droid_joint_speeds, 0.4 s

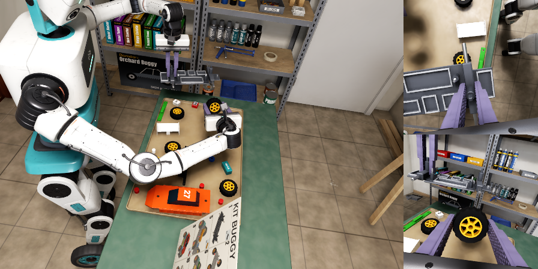R joints 60 24 -56 57 -53 68 -84, 586 0 172, -1 95 -30, 100 2 4, 66. L joints 91 42 -76 108 -85 104 -24, 427 175 214, 0 0 -100, -100 0 0, 17. Torso joints 387. Base. Camera 334 -836 901, 17 67 -72, 98 -15 9

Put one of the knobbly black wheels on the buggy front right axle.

[-0.10, -0.46, 0.27, -0.48, 0.35, 0.06, -0.34, 0.56, 0.00, 0.00, 0.00, 0.00, 0.00, 0.00, 0.00, 1.00, 0.000, 0.000, 0.000, 0.000]
